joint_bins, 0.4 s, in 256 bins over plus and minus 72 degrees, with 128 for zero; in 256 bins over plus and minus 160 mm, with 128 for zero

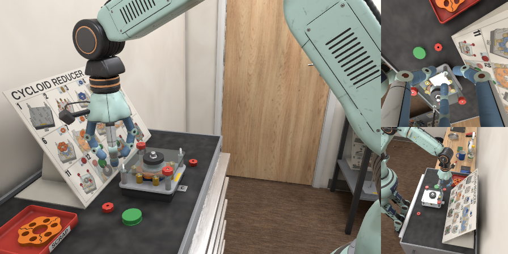R joints 10 26 85 1 64 49, 530 -95 1078, -1 0 -100, 51 -86 0, 38, tips 0 -27 146, 23 14 146, -24 14 147. Torso joints 304. Base. Camera 222 431 1380, 22 -90 -37, -97 -24 0

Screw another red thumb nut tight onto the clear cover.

123 131 134 127 120 69 69 128 128 128 128 128 128 128 128 128 128 128 128 128
